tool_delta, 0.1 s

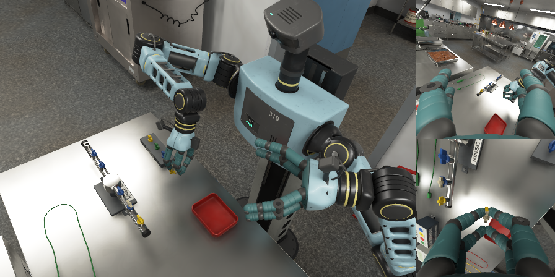R -49 727 603, -15 95 -27, 49 31 82, 0, tips 19 -6 131, 19 10 131, -19 5 130, -19 -5 130. L 118 447 353, -95 19 25, 20 -24 95, 112, tips 19 66 131, 19 -66 131, -19 -66 131, -19 66 131. Base. Camera 1738, 4 70 71, 100 -6 0

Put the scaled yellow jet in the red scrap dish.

R433512521499491505499t500511495i500479489m500484491r500516492 L500500500500500500500 B500500500
